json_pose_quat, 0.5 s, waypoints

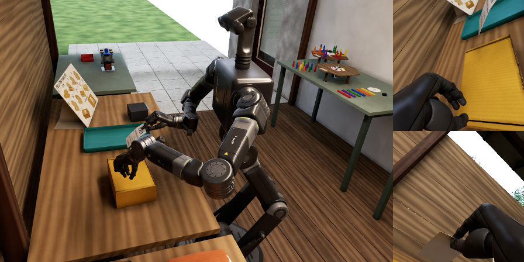R 390 -87 1024, 88 8 -47, 47 4 88, 0, tips 15 42 125, 16 53 126, 6 44 66, -10 42 59, -22 41 53. L 467 155 948, 4 -3 -100, -64 77 -5, 12, tips 15 -33 124, 23 -60 125, 6 -60 125, -10 -40 66, -21 -39 59. Base. Camera 432 1204 1728, -19 -85 -48, -98 19 5
{"right": {"position": [0.390, -0.087, 1.024], "rotation": [0.347, 0.578, 0.633, 0.381], "gripper": 0.000, "thumb": [0.015, 0.042, 0.125], "index": [0.016, 0.053, 0.126], "middle": [0.006, 0.044, 0.066], "ring": [-0.010, 0.042, 0.059], "little": [-0.022, 0.041, 0.053]}, "left": {"position": [0.467, 0.155, 0.948], "rotation": [0.014, -0.341, 0.940, -0.021], "gripper": 0.012, "thumb": [0.015, -0.033, 0.124], "index": [0.023, -0.060, 0.125], "middle": [0.006, -0.060, 0.125], "ring": [-0.010, -0.040, 0.066], "little": [-0.021, -0.039, 0.059]}, "base": [0.000, 0.000, 0.000]}

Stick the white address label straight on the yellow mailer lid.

{"right": {"position": [0.430, 0.014, 1.000], "rotation": [0.340, 0.567, 0.643, 0.386], "thumb": [0.017, 0.050, 0.123], "index": [0.017, 0.047, 0.124], "little": [-0.021, 0.041, 0.053]}, "left": {"position": [0.485, 0.138, 0.940], "rotation": [0.002, -0.262, 0.965, -0.001], "gripper": 0.006, "thumb": [0.016, -0.038, 0.124], "index": [0.023, -0.057, 0.125], "middle": [0.006, -0.057, 0.125], "little": [-0.021, -0.039, 0.060]}}
